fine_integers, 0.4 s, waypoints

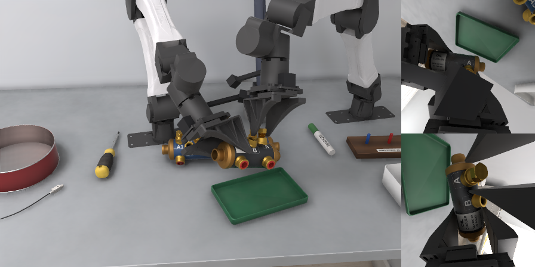R 359 -172 137, 74 36 -56, 43 38 82, 53. L 317 -117 161, 55 -14 -83, -18 94 -28, 34. Camera 999 -386 636, -82 17 -55, 20 98 0
35856,-17168,13706,10986,21055,10087,5262,31651,-11701,16107,-3455,25476,-2988,3362

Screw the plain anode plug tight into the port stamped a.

35854,-17182,13689,10988,21054,10090,4236,31842,-11540,16547,-10639,24030,-5100,3361
